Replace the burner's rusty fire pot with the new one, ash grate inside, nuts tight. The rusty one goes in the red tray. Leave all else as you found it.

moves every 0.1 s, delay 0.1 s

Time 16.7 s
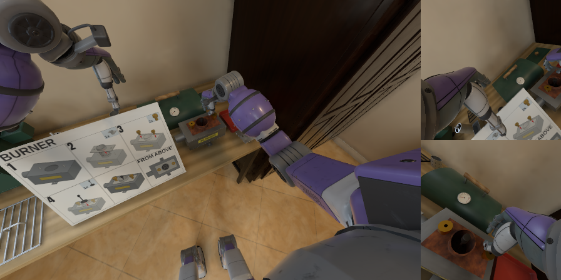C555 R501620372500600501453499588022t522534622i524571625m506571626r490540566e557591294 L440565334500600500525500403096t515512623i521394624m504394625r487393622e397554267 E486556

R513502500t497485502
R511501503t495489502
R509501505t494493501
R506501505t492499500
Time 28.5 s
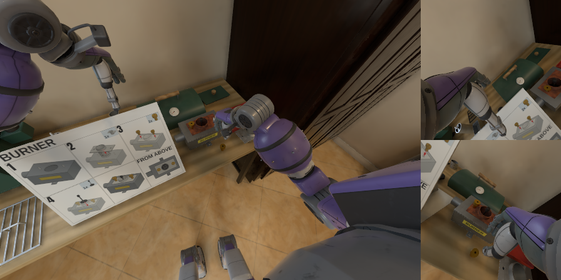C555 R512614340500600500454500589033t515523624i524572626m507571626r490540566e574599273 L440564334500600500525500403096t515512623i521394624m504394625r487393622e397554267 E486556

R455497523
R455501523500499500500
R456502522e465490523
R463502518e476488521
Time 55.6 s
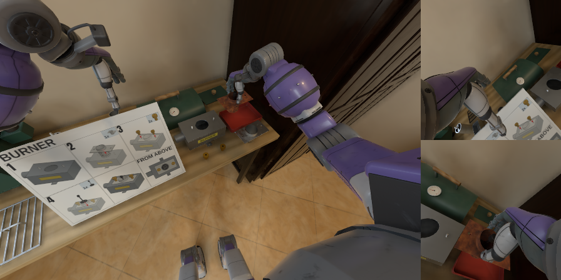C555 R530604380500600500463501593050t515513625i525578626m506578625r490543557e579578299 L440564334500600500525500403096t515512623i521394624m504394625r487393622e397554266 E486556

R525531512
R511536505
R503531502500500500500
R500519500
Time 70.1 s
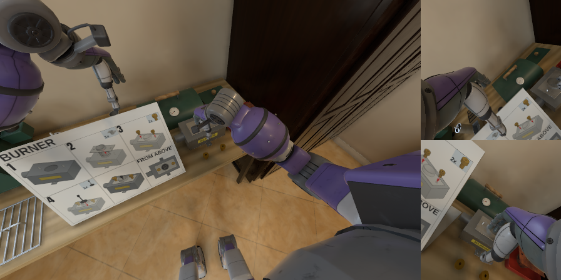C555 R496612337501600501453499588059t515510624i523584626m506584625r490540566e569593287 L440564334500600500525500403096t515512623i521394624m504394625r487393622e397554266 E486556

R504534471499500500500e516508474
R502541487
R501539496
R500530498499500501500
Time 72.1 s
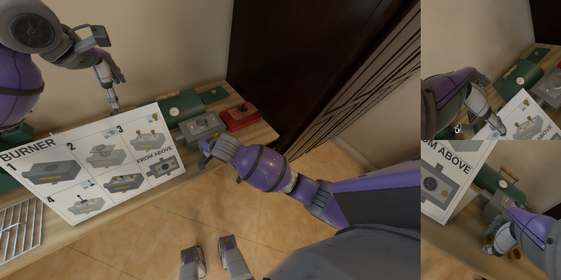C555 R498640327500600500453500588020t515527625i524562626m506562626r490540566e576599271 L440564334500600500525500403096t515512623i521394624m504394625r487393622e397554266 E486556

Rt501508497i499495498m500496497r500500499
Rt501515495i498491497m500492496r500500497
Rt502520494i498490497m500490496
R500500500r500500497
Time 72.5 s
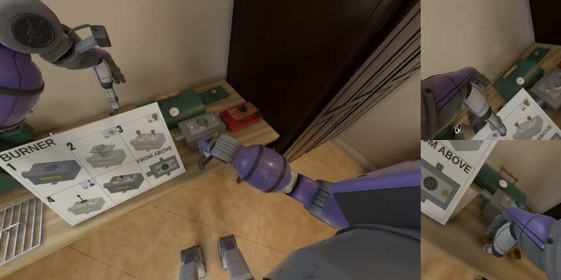C555 R498640326500600500453500588018t515528624i524561626m506561625r490540564e576599270 L440565334500600500525500403096t515512623i521394624m504394625r487393622e397554266 E486556

R500500500500501500500t502520494i499489497r500500497
Rm499490496
Rr500500497
R500498500
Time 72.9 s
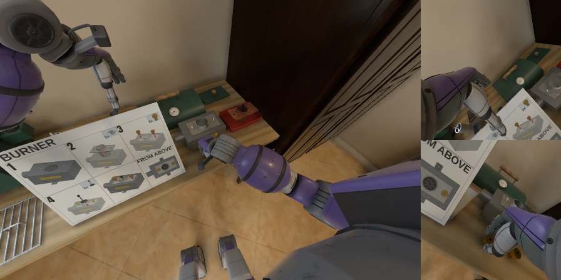C555 R498640326500600500454500589017t515529624i525561626m506561625r490541560e576599270 L440564334500600500525500403096t515512623i521394624m504394625r487393622e397554266 E486556

R500487500r500501497
R500474501
R500462501
R499457501500499500500i497489496m501492497r500501499
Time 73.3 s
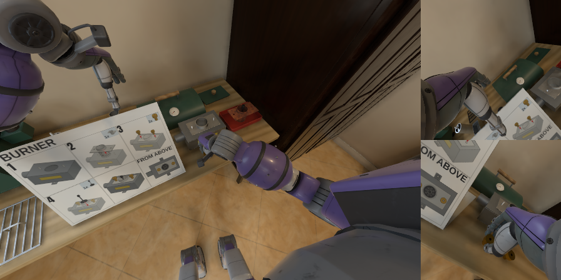C555 R498633326500600500454500589016t515529624i525561626m505560625r490541557e576598272 L440564334500600500525500403096t515512623i521394624m504394625r487393622e397554266 E486556

R495458508500495500500
R490462517500490500500
R487474524500485500500
R485486527500483500500
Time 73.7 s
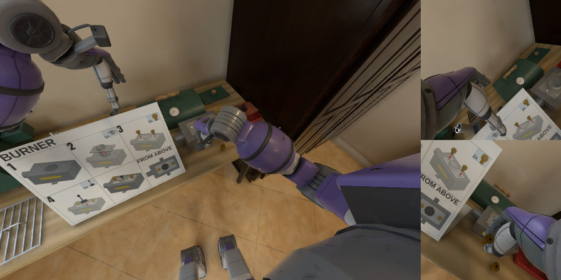C555 R495616331500600500446500584017t515529624i525561626m506561625r490542556e573595280 L440564334500600500525500403096t515512623i521394624m504394625r487393622e397554267 E486556

R485494528500482500500
R485497527500482500500
R485499528500482500500
R485499528500482501500
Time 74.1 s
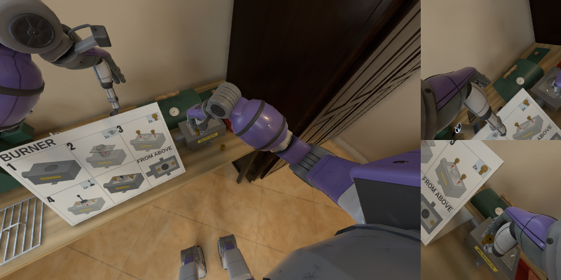C555 R489614343501600500426501567017t515529624i525561626m506561625r490542556e569589291 L440565334500600500525500403096t515512623i521394624m504394625r487393622e397554267 E486556

R485500527500483501500t504519494r500501499
R486501525500484501500
R491506516500489500500
R496510508501495500500
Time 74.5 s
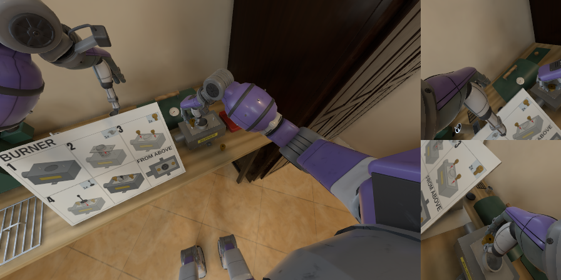C555 R483614353500600499412500547017t516529624i525561626m506560625r490543556e563584300 L440565334500600500525500403096t515512623i521394624m504394625r487393622e397554266 E486556

R499508501
R500503500
hold
hold
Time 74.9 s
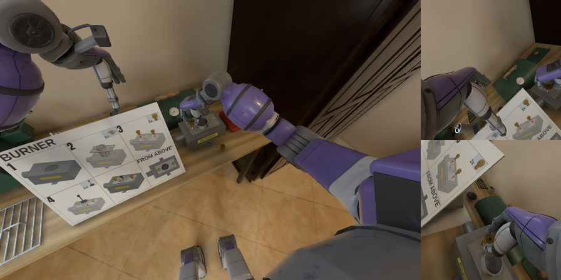C555 R482617354500600500411500545017t516529624i525561626m506560625r490543556e561583301 L440564334500600500525500403096t515512623i521394624m504394625r487393622e397554267 E486556

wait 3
R499501501i497488495
R498502503
R498503503
R499504502
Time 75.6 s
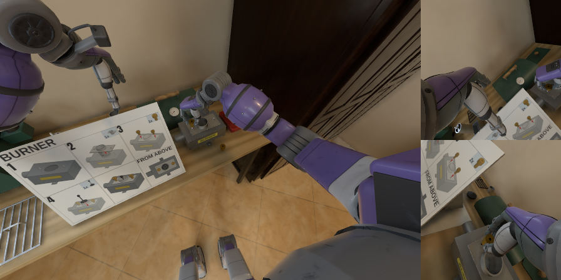C555 R482617355500600500411500545017t516529624i524561626m506560625r490543555e561583301 L440565334500600500525500403096t515512623i521394624m504394625r487393622e397554266 E486556

R500505501
R500504500
hold
hold
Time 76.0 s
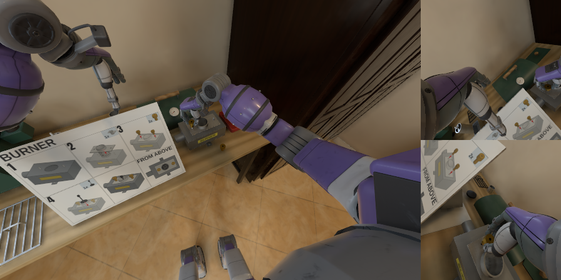C555 R482619355500600500411500545017t516529624i524561625m506560625r490543555e560584301 L440565334500600500525500403096t515512623i521394624m504394625r487393622e397554266 E486556

hold
R500502500
R500504499
R499504499
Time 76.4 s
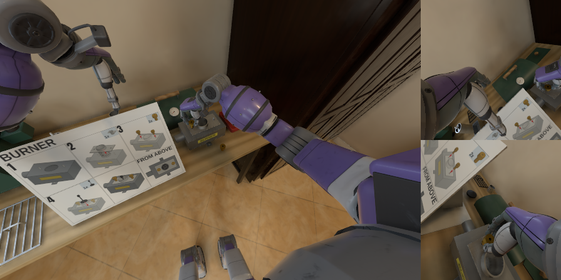C555 R482620355500600500411500545017t516529624i524561625m506560625r490543555e560584300 L440565334500600500525500403096t515512623i521394624m504394625r487393622e397554266 E486556

R499503499500504500500
R500502499500522500500
R500501499499542500500
R500501499500553500500
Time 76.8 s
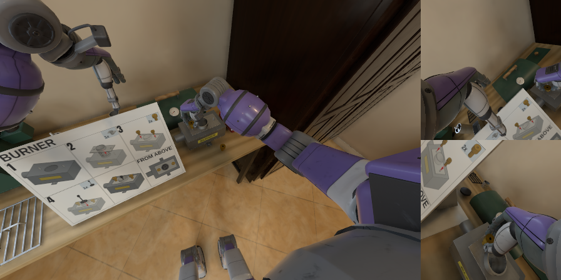C556 R481621355500600500422500562016t515530624i524562626m506561625r490543555e560586298 L440565334500600500525500403096t515512623i521394624m504394625r487393622e397554266 E486556

R500500499500552500500
R500500499501534500500
hold
hold
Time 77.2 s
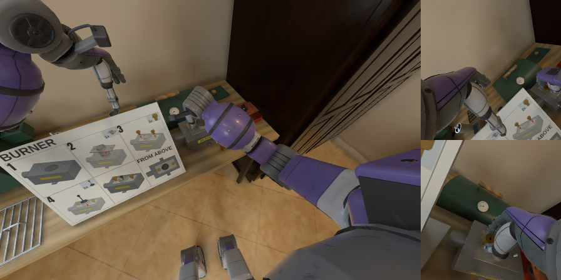C555 R482621355500600500470500595016t515530624i524562626m506561625r490543555e551592292 L440565334500600500525500403096t515512623i521394624m504394625r487393622e397554266 E486556

R500500500500500500500
Rt502513496i498490497m500493497
Rt501505499i499497499m500498499
Rt500499500i500501500m500501500
R499500500500501500500t500499500i500501500m500501500
R499501500500499500500t500498500i500502500m500502500
R499501500500489500500t500498500i500502500m500502500
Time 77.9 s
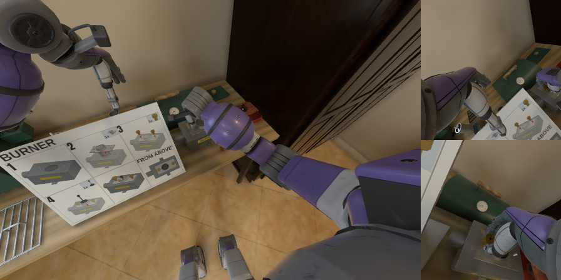C555 R481621355500600500471500596020t515528624i525563626m506563626r490543555e550592292 L440564334500600500525500403096t515512623i521394624m504394625r487393622e397554266 E486556

R500500500500481500500t500495500i500507500m500507500r500499502
R499498505500485501500t500494500i499507499m500509499r500499505
R496497510500493501500t500496500m500506499r500499505
R493498508t500499500m500502500r500499505
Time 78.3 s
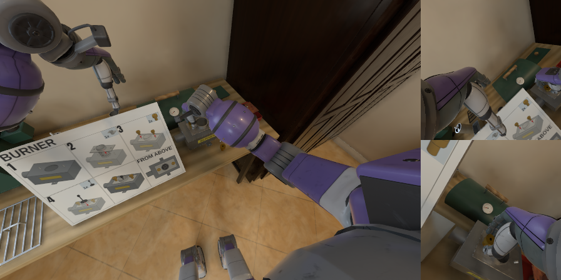C555 R481621356500600500453500588031t515523624i524569626m506569625r490542558e553591294 L440564334500600500525500403096t515512623i521394624m504394625r487393622e397554266 E486556

R490499503t500502500i500501500r500499505
R490500502t501506500r500499504
R490500505t502508500r500499503
R492499509t502510499r500499502
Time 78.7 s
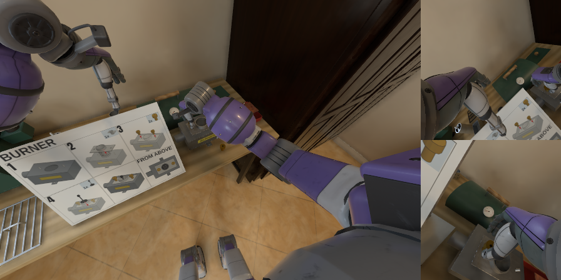C555 R478621358500600500452500588041t514516625i524572625m506572625r490541564e550590295 L440564334500600500525500403096t515512623i521394624m504394625r487393622e397554267 E486556

R495499512t501513499
R501500514t499515498
R507500514t495515498
R513500511t492511498
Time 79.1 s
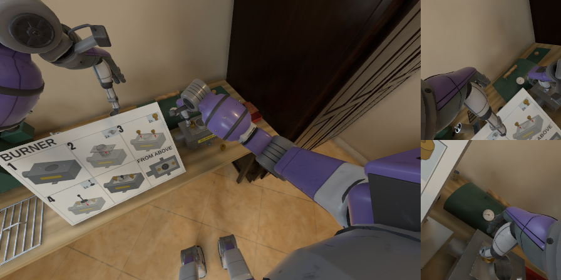C555 R475621361500600500452500588036t522520625i524572625m506571625r490540566e548588297 L440564334500600500525500403096t515512623i521394624m504394625r487393622e397554267 E486556

R516501506t489506499
R515502497t490498500e514501499
R511502492t494494501e514503497
R505501489t497492501
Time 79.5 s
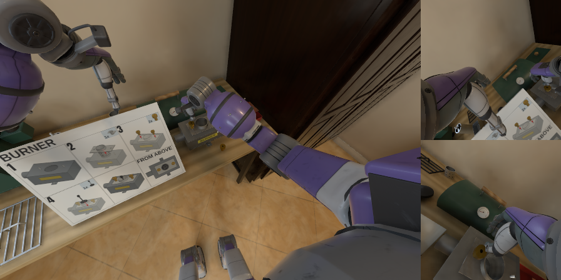C555 R480620363500600500452500588023t513534622i524572625m506571625r490540566e551588297 L440565334500600500525500403096t515512623i521394624m504394625r487393622e397554266 E486556

R500501489t500492501
R497500491t502492501
R494500492t505492502
R490500493t507494502
